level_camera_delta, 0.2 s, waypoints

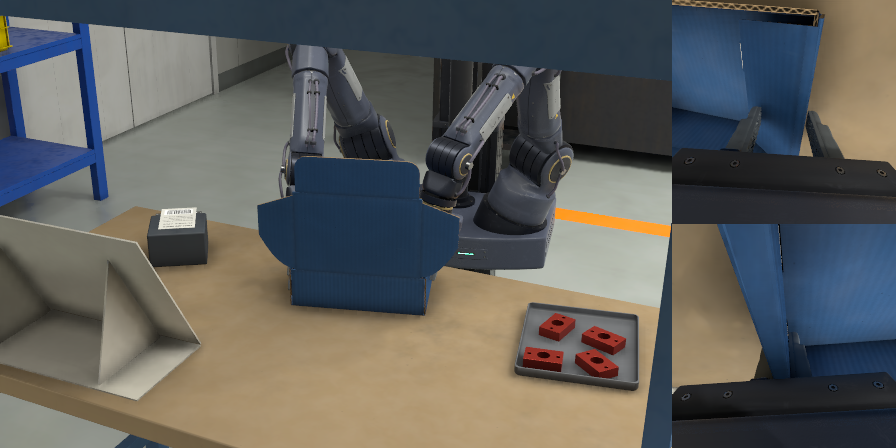R -88 833 1651, -8 90 -44, 98 1 -17, 10. L 147 798 1641, -25 96 -13, 95 22 -21, 50. Base. Camera 860, -1 39 92, 100 1 0

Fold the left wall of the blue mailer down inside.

R501499499499499499499 L494522478473494484499 B500500500
